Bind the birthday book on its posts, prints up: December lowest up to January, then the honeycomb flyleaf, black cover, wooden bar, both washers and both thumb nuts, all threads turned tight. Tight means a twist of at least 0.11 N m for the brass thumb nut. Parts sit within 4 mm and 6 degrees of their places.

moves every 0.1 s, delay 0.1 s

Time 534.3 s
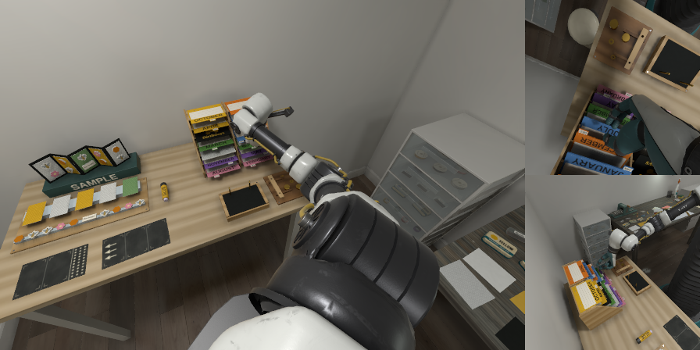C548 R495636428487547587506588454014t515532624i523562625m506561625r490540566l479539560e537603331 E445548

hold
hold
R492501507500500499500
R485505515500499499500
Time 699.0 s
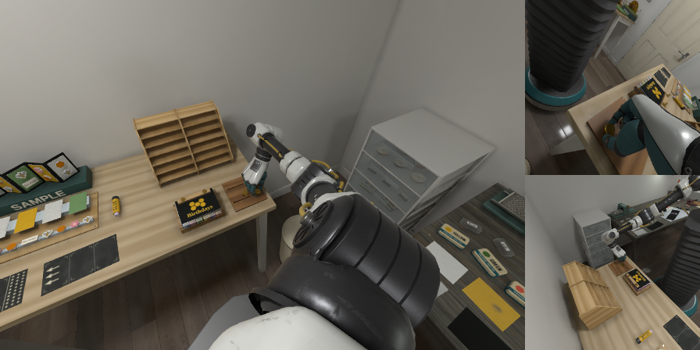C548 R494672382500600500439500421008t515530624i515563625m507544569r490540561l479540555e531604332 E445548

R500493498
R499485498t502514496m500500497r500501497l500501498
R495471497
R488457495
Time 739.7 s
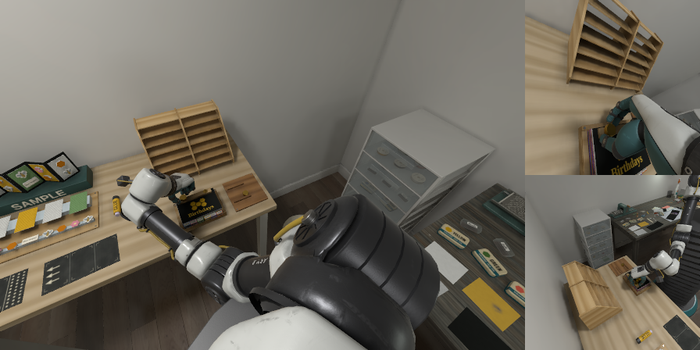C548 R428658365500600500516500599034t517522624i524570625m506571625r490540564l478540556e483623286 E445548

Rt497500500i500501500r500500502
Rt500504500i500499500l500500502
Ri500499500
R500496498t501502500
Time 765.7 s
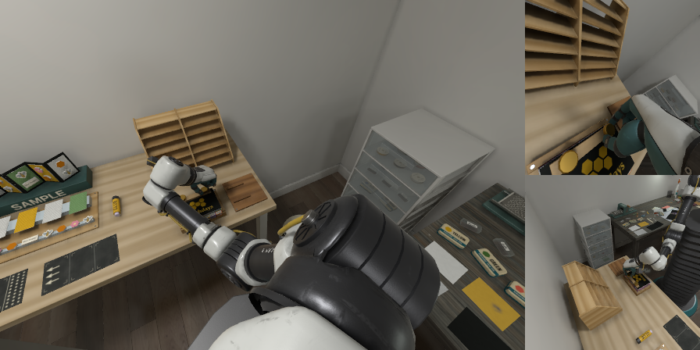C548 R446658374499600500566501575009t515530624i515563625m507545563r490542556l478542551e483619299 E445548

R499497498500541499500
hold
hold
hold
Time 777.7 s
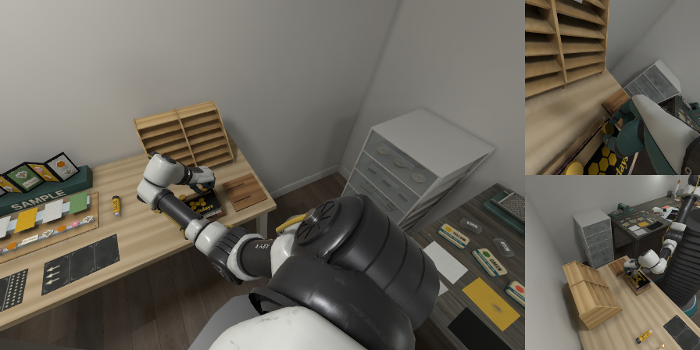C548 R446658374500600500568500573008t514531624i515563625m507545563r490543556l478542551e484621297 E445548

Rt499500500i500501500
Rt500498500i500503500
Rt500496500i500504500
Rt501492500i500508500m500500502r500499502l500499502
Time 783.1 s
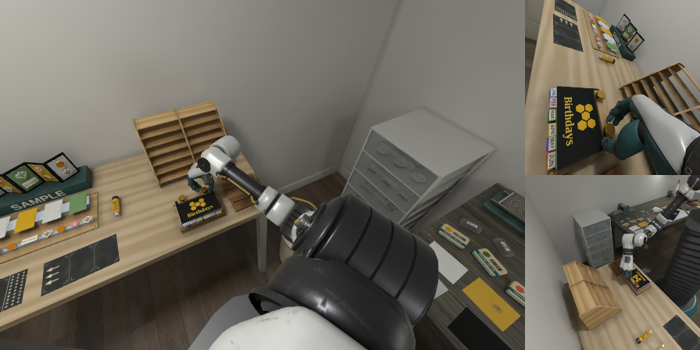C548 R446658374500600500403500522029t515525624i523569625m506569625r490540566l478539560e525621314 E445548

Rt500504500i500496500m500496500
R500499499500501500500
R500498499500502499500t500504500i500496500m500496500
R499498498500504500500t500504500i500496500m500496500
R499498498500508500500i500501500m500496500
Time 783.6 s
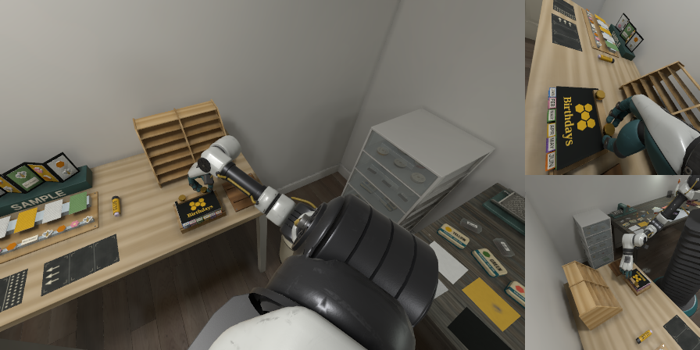C548 R446658374500600500403500524021t515529624i524565625m506565625r490540566l478539560e524621314 E445548

R500499499500513500500t500501500i500499500m501500500
R500499499500522500500t501510497i499496499m500496498r500500498l501500499
R500499499500533500500t502519493i499490497m499492496r500500497l501500497
R500499498500542500500t502517495i499491498
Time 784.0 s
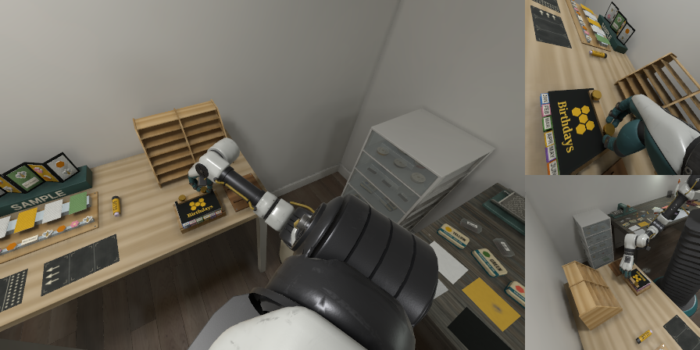C548 R446658374500600499414500551017t514531624i523564625m506563625r490540565l479539558e523625308 E445548

R499498498501544500500t503518494i499491497m500492497r500500497l501500497
R499498498501545499500t504519493i498490496r500500497l501500498
R499498499500545499500t504522492i498488496m500490496l500500498
R499497499500541499500t505522492r500500497l500500498
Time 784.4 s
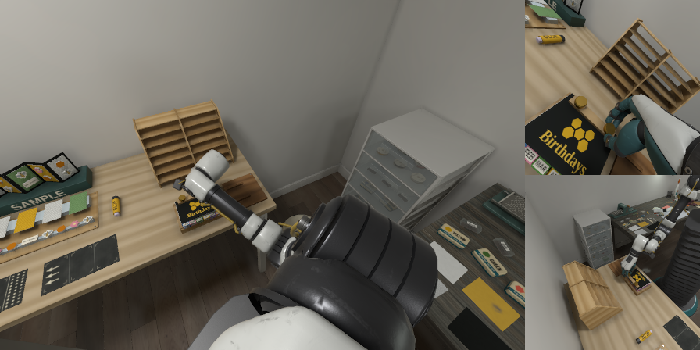C548 R446658374500600499452500588016t514532623i524563625m507562624r491540562l480539555e511629297 E445548

R499497499501535500500l500500498
R499497499501528500500m499491496r499500497l500501498
R499497499500522499500
R499497499500515499500
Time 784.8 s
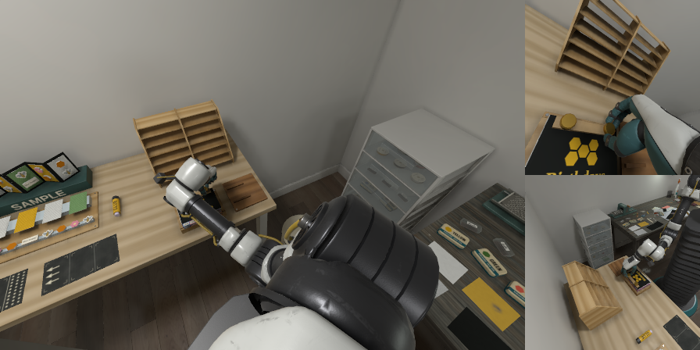C548 R446658374499600500495500600015t514532624i524563625m506562624r490540558l479540553e502629293 E445548

Rt504518494i498490497m500493497r500501499l500501498
Rt505521492i498489496m500492496
Rt504515495i498492497m500495498r500501499
Rr500501499l500501499
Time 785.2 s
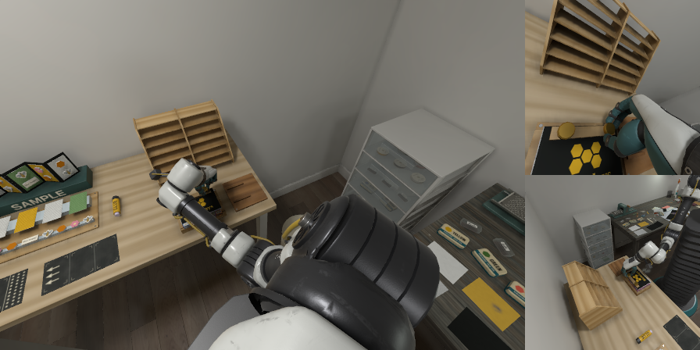C548 R446658374500600500504500600016t515532624i524563625m506562624r490541557l478541551e500628293 E445548

Ri499492498
Rr500502499
R500497499500505500500
R499497499500512500500t504517494i498490497m500494497
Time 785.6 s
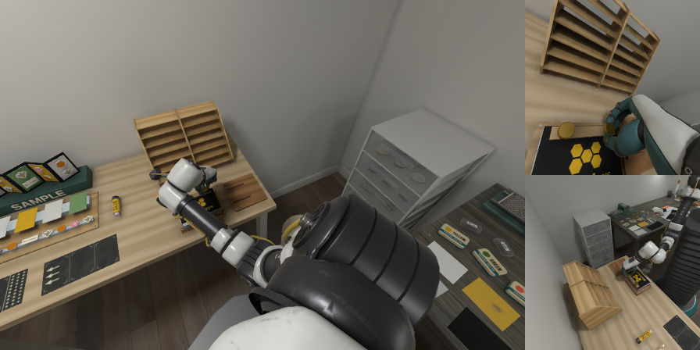C548 R446658374500600500504500600016t515532624i524564625m506562624r490542556l478542550e499628293 E445548

R499498499500518500500t504520493i498489496m500493497
R499498499500520500500t504522492i498488496m500491496
R500498499500520500500
R500498499500520500500
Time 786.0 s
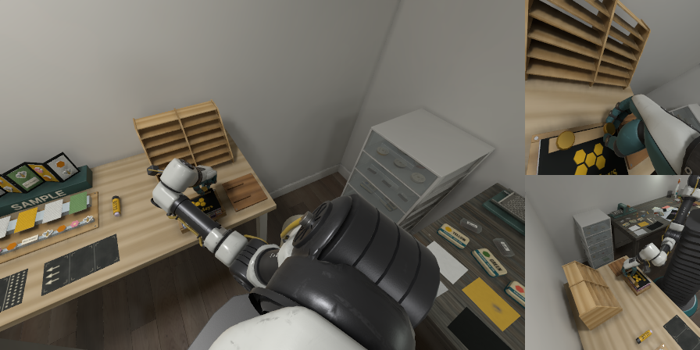C548 R446658374500600500527500596015t515532624i524563625m506562624r490543556l478542550e494626293 E445548

R500497499500520500500m500492497
R499497499500520500500
R500497499500515500500
R500497499500508500500
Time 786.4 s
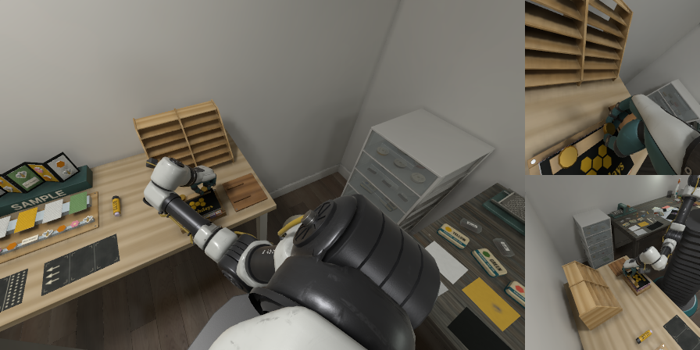C548 R446658374500600500552500586016t514532624i524563625m506562625r490543556l478542550e488623295 E445548

hold
hold
R500498499500508500500
R500498499500517500500
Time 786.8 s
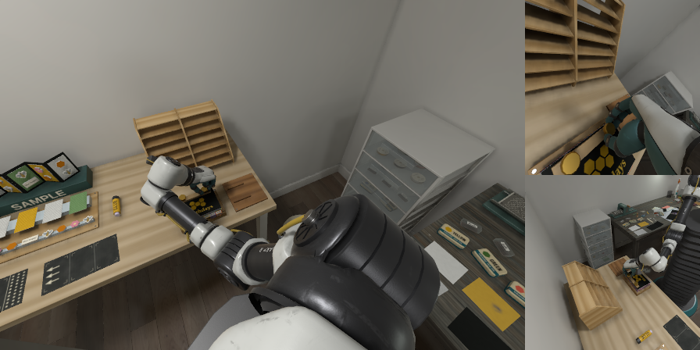C548 R446658374500600500555500583015t513532624i524563625m506562625r490543556l478542550e487623296 E445548

R500497499500522500500t507522492m500491496
R500497499500523500500
R500497498500523500500
R500497498500523500500
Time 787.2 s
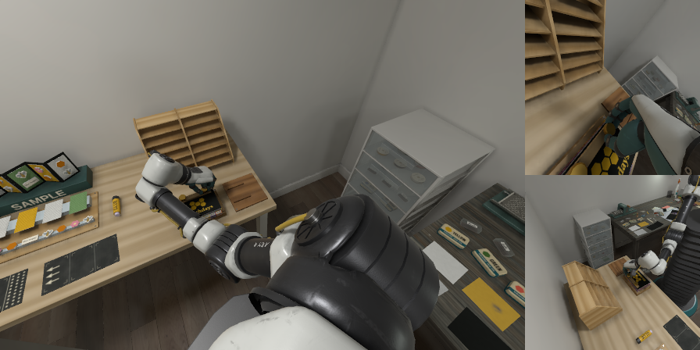C548 R446658374500600500577500564015t512532624i524562625m506563625r490543556l478542550e481617300 E445548

R500497499500523500500
R500497499499521500500t510522491m499489495
R500497499500514500500
Rt512522492
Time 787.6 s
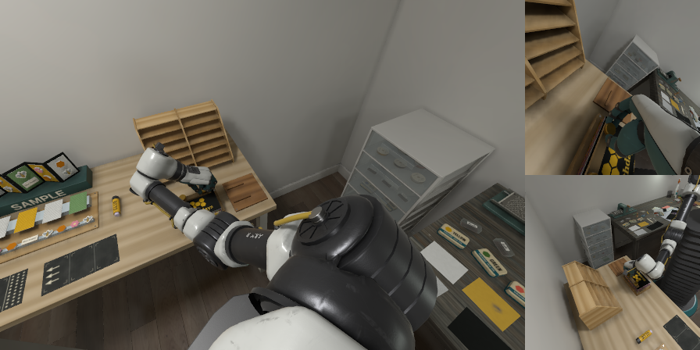C548 R446658374500600500592500540015t511532623i524562625m506564625r490543556l478542550e476612304 E445548

R500497498500502500500
hold
Rt513522492
R500498499t507511497i499494498m500494498
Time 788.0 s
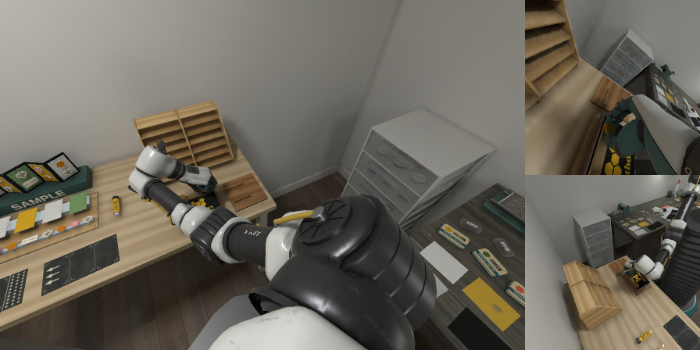C548 R446658374500600500593500537016t512532623i524563625m506563625r490543556l478542550e476611304 E445548

Rt499500500i500499500m500500501
Rt499498500i500502500m500502500
Rt500496500i500504500m500504500
Rt502489500i500511500m500510499r500499502l500499501
Rt503485500i499516500m500514499r500497503l501498505
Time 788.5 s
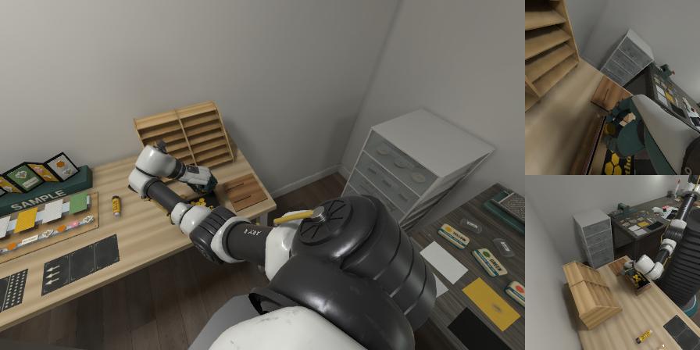C548 R446658374500600500593500537032t512524624i525571625m506571625r490542557l478541551e476611304 E445548

Rt503489500i499510500m500509500r500498506l500499504
Rr500499504l501498504
Rt501499501r500500503l500499504
Rr500500502l501499504
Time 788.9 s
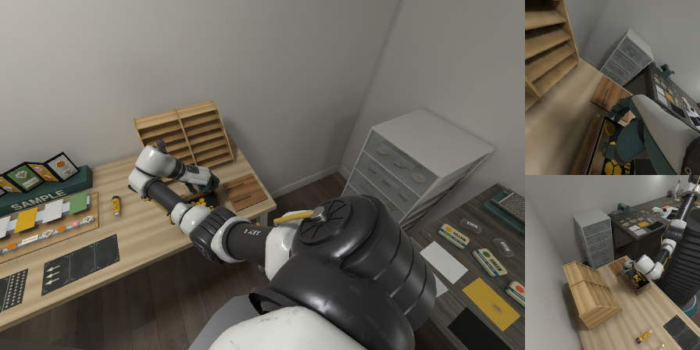C548 R446658374500600500593500537047t514516624i524578625m506578625r490540562l478539556e476611304 E445548

Rr500500502l500500503
Rr500500502
R500492498500498500500r500500502l500500501
R500483498500494500500r500500502
R500474499500490500500
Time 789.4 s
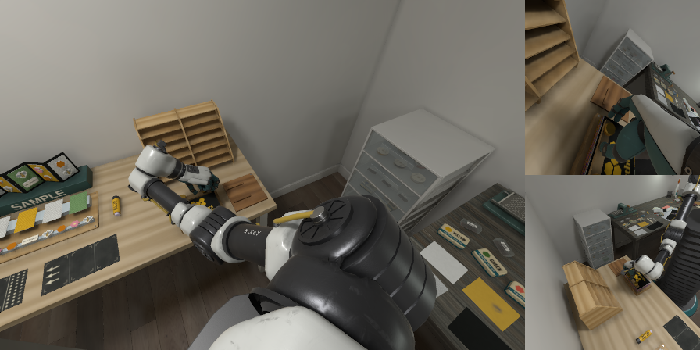C548 R446657374500600499592500538047t514516625i524578625m506578625r490540565l478539559e476612304 E445548

R500470499500488500500
R500468501500486500500
R498466503500483500500
R497464506501481500500
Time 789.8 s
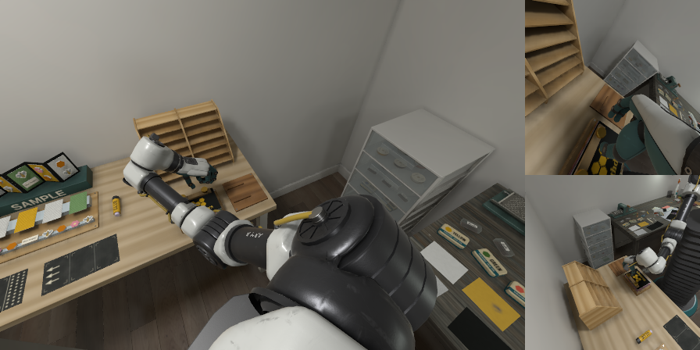C548 R445644375500600499583500556047t514516625i524578625m506578625r490540565l478539559e478613303 E445548

R496463507501480500500
R497471505500484500500
R498483502
hold
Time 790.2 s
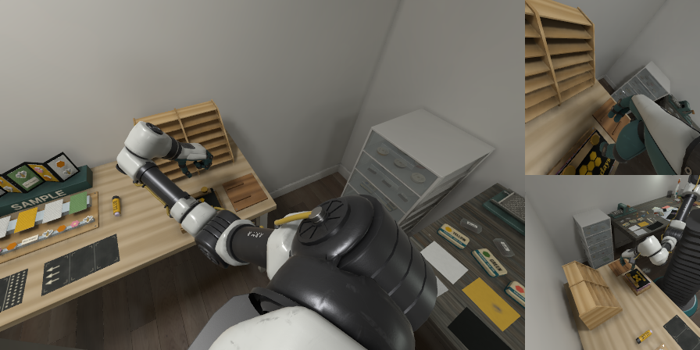C548 R444633377500600499569500572047t514516625i524578625m506578625r490540565l478539559e478613304 E445548

R500498499
hold
hold
hold
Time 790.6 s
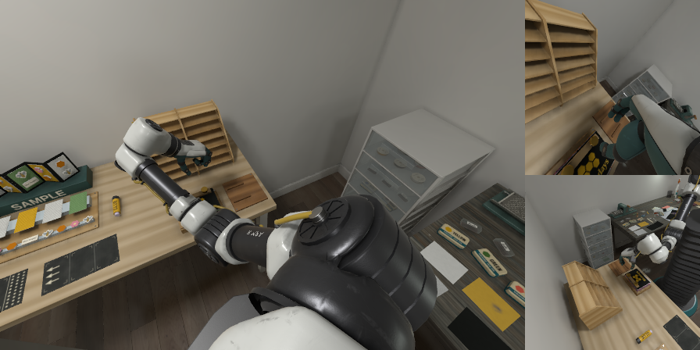C548 R444633377500600499569500572047t514516625i524578625m506578625r490540565l478539559e478613304 E445548

hold
hold
hold
hold
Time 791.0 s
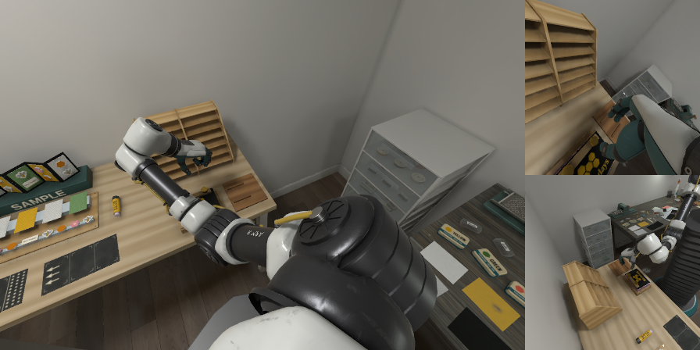C548 R444633377500600499569500572047t514516625i524578625m506578625r490540565l478539559e478613304 E445548

done
